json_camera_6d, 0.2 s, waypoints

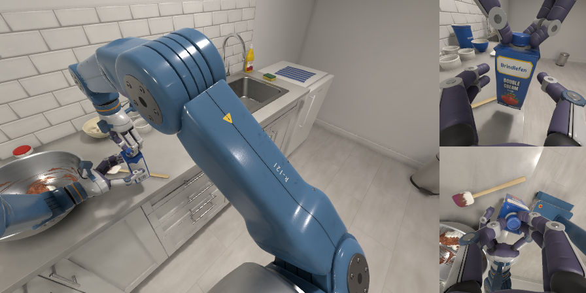R -289 8 579, 0 72 70, 92 26 -28, 17, tips 0 -18 145, 12 15 146, -12 17 147. L -304 62 615, 58 -41 71, 81 40 -43, 81, tips 0 51 145, 12 -46 146, -12 -48 147. Camera 614, 1 -74 -68
{"right": {"position": [-0.289, 0.008, 0.579], "rotation": [0.382, -0.645, 0.662, 0.924, 0.265, -0.276], "gripper": 0.017, "thumb": [0.000, -0.018, 0.145], "index": [0.012, 0.015, 0.146], "middle": [-0.012, 0.017, 0.147]}, "left": {"position": [-0.304, 0.062, 0.615], "rotation": [0.113, -0.820, -0.562, 0.810, 0.404, -0.426], "gripper": 0.081, "thumb": [0.000, 0.051, 0.145], "index": [0.012, -0.046, 0.146], "middle": [-0.012, -0.048, 0.147]}}

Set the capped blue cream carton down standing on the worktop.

{"right": {"position": [-0.264, -0.010, 0.598], "rotation": [0.370, -0.649, 0.665, 0.929, 0.261, -0.262], "gripper": 0.001, "thumb": [0.000, -0.004, 0.140], "index": [0.012, 0.007, 0.144], "middle": [-0.012, 0.005, 0.143]}, "left": {"position": [-0.315, 0.066, 0.599], "rotation": [0.110, -0.821, -0.560, 0.812, 0.399, -0.425], "gripper": 0.080, "thumb": [0.000, 0.049, 0.145], "index": [0.012, -0.049, 0.146], "middle": [-0.012, -0.048, 0.146]}}
